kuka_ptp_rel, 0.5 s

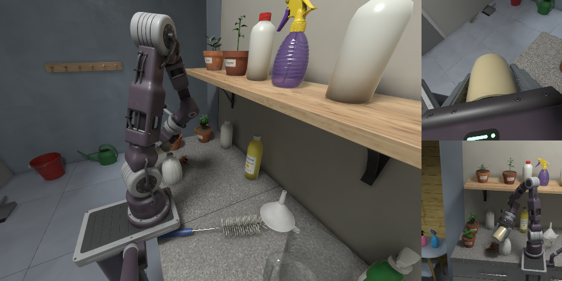R joints -15 14 33 133 48 54 -133, 150 241 157, -58 40 -71, 57 82 0, 79. Camera 147 -377 513, 35 80 -49, 91 -41 0

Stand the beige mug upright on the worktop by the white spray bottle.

PTP_REL {A1 1.18, A2 0.98, A3 -0.14, A4 -0.17, A5 0.74, A6 1.30, A7 -1.86}
GRIP(68.6)
